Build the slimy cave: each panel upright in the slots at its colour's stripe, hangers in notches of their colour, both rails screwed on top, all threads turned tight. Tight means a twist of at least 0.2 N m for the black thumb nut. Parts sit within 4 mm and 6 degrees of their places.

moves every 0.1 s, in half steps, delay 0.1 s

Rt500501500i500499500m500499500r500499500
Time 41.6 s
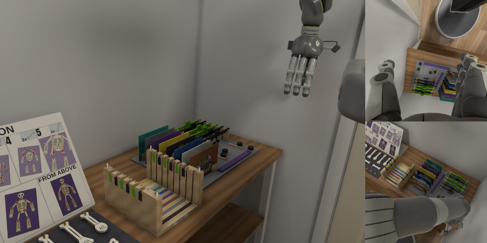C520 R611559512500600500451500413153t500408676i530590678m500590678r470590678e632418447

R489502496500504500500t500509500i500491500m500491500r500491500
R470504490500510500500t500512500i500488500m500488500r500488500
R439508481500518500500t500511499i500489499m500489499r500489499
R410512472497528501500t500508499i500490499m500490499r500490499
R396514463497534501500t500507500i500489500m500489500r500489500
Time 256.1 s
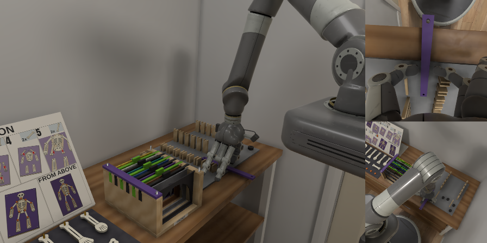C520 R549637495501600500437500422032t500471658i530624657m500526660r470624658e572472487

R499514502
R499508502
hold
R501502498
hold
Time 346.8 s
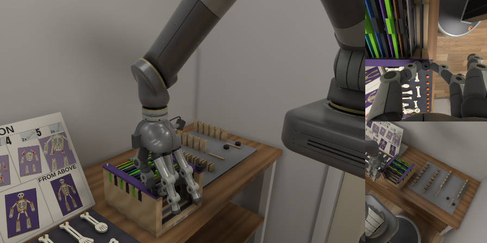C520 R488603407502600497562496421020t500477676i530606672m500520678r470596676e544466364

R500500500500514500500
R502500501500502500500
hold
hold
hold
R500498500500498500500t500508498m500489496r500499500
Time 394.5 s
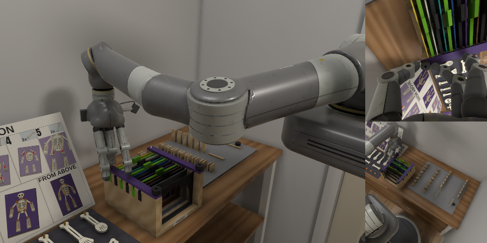C520 R450603442502600498572497431029t500472676i530602672m500524677r470605671e517539373

R500500500501392498500i500521487r500518489e497464495
R500498500501392498500i500517488r500514489
R500498500500392500500i500513491m500501500e501464492
R500498500499392502500i500507494
R501500503502392501500i500503497r500509492e503468491
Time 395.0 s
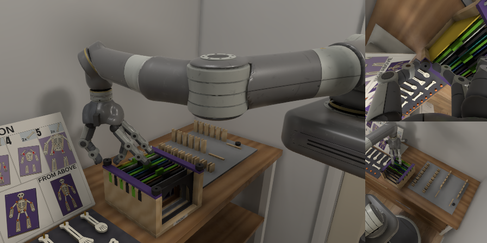C520 R450603442503600500598497517031t500472676i530624658m500526678r470617663e517528371

R501498503502392501500i500501499
R500500500500392500500i500505496
R500500500500394500500i500505496r500504497e504464495
R500498500502396501500
R502500501503398499500
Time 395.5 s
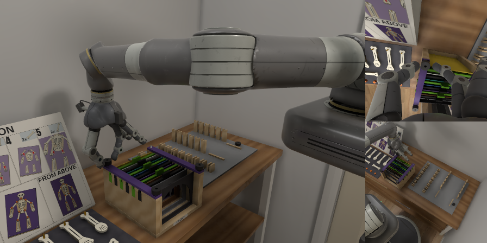C520 R450603442501600503537497593032t500472676i530625657m500526678r470625657e517518370

R500498500500398500500e503456505
R500498500500398500500
R500498500500398500500
R500498500500412500500r500500501e502462511
R501500503502432501500
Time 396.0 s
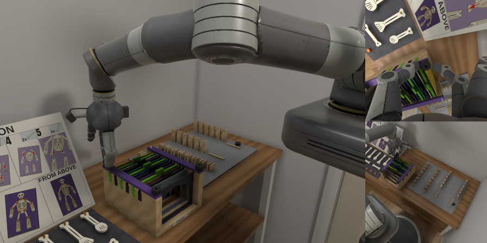C520 R450603442497600503441496581032t500472676i530623658m500526678r470626656e518505373

R500500500502460501500
R501498498501486498500
hold
hold
R499500502t500502500m500499500
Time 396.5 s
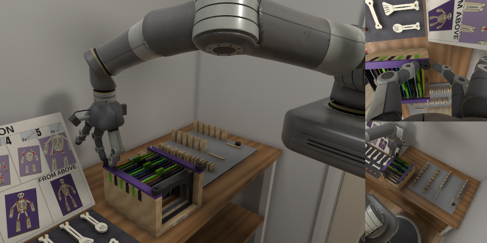C520 R449602442498600503432496573032t500472676i530623658m500526678r470624658e518503374

R499502502500502500500t500505500m500495500
R500502500500504500500
R500500500499506502500t500505500m500495500
R500498500499508502500t500499500m500495500
R500498500500510500500t500501500m500499500
R500500500500514500500t500505498i500499500m500493497r500499500
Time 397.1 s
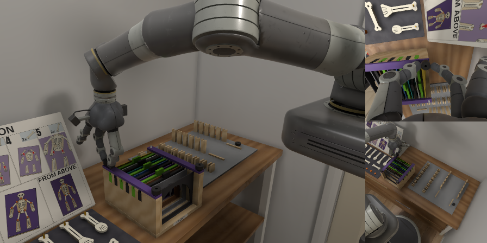C520 R449603442497600503436496577024t500474676i530623658m500521678r470624658e518504373

R500500500500522500500t500511496i500496503m500487495r500495504
R500500500500540500500t500513496i500492506m500484494r500492507e498522493
R500500500500558500500t500512496i500493506r500492506
R500498500500580500500t500512496i500495504r500494504e497538491
R499500502500598500500i500497502m500485494r500495504
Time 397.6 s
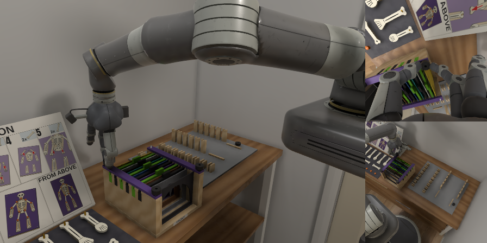C520 R450603442499600504470496595020t500476676i530612668m500519677r470613666e518510371

R499500502499604502500r500493504e499546491
R501498503499606502500i500498502r500493505
R501500503498606499500i500497501r500495503e497542501
R499500502498606499500r500496502
R501498503500606500500i500499501r500501499
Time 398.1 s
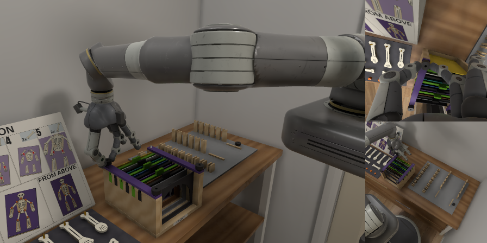C520 R450603442502600503564497577019t500477675i530607671m500519677r470605672e517522370

R501498503500606500500
R501500503500606500500e497548508
R501498503500606500500
R501498503500606500500
R501500503497606501500e502538507
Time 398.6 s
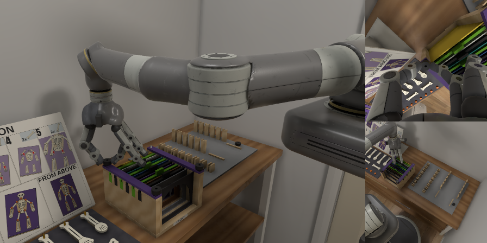C520 R450603441503600500599497487020t500476676i530606672m500519677r470602674e517533372

R501498503499606502500
R501498503500606500500
R502500501498606499500e504538508
R502498501498604499500
R502498501500586500500
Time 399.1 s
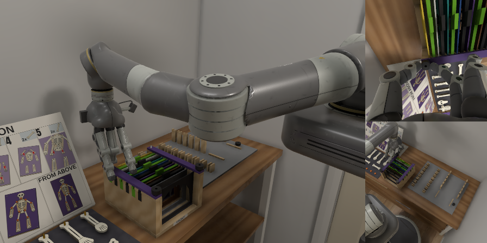C520 R449603441501600497542497409019t500477675i530606672m500519677r470602674e518543374

R502498501500560500500
R502498501500532500500e503518503
hold
hold
hold
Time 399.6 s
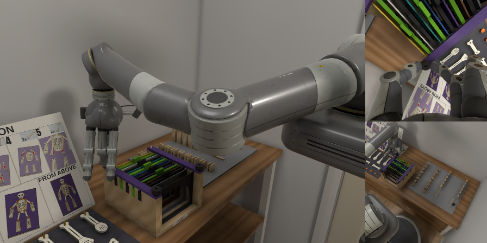C520 R449603442500600497504497400019t500477675i530606672m500519677r470602674e518547374

Rt500509497m500489496r500504497
R502498501500496500500t500503499i500501500m500496499r500502499
R502498501500490500500t500499500m500501500r500501500
R502498501500484500500t500498500m500502500
R502500501500466500500t500497500i500500501m500503500
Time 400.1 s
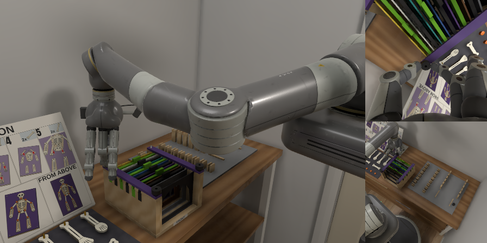C520 R449603442500600497511497401023t500475676i530606671m500521678r470602674e518546374

R502500501500444500500t500497500r500499500
R502500501500420500500t500497500i500503498m500503500r500504498
R500498500500404500500t500498500i500507495r500509494e495466496
R501498498500396500500m500502500r500515490
R500500500502392501500i500514490m500502500r500516488
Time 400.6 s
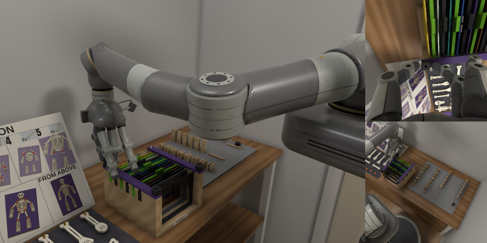C520 R450603442503600498584497445030t500472676i530610669m500525678r470613667e517537373

R500498500502392501500i500511492r500511492e498466493
R502498501500392500500r500506495
R501500503500392500500i500505496r500505496
R499500502502392501500i500506494r500505496e503466491
R500498500502392501500
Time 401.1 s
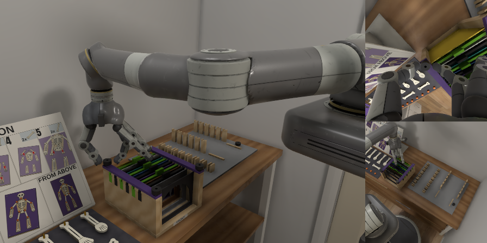C520 R450603442503600501594497535032t500472676i530621661m500526678r470622659e517527371

R500498500500392500500i500504496
R500500500500394500500e504464495
R500500500502396501500
R500498500502398501500
R500496500500398500500e503458503
